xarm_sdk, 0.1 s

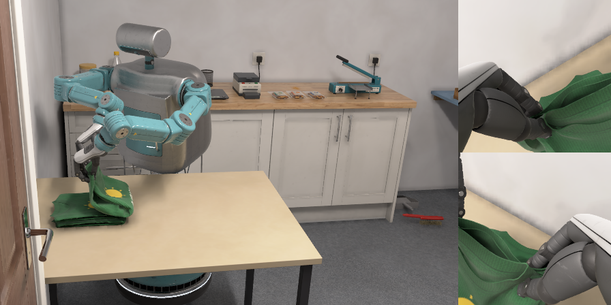R 558 123 162, 19 40 -90, 77 -62 -11, 3, tips 12 32 126, 20 49 125, 5 51 126. L 653 214 169, -25 -13 -96, -68 73 8, 1, tips 15 -38 126, 20 -54 126, 4 -54 126. Base. Camera 1765 1388 856, -81 -48 -35, -53 85 5
right.set_servo_cartesian([558.5, 123.1, 162.2, -172.9, -25.0, 48.2])
right.set_gripper_position(24)
right.move_thumb(11.9, 32.2, 125.6)
right.move_index(20.2, 49.0, 125.1)
right.move_middle(4.6, 50.9, 125.8)
left.set_servo_cartesian([653.5, 213.6, 168.9, 175.4, -15.6, -135.4])
left.set_gripper_position(5)
left.move_thumb(14.9, -38.4, 126.1)
left.move_index(20.2, -54.2, 126.3)
left.move_middle(4.3, -53.7, 126.1)
base.move(0.0, 0.0, 0.0)

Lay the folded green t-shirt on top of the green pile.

right.set_servo_cartesian([561.0, 119.5, 159.1, -173.7, -24.9, 48.6])
right.set_gripper_position(0)
right.move_thumb(17.3, 57.6, 116.9)
right.move_index(19.5, 35.9, 119.9)
right.move_middle(4.3, 44.4, 122.9)
left.set_servo_cartesian([657.2, 210.7, 165.9, 176.1, -15.7, -135.6])
left.set_gripper_position(0)
left.move_thumb(17.5, -63.5, 117.0)
left.move_index(19.5, -39.7, 120.3)
left.move_middle(4.8, -46.3, 122.5)
base.move(0.1, 0.0, 0.0)
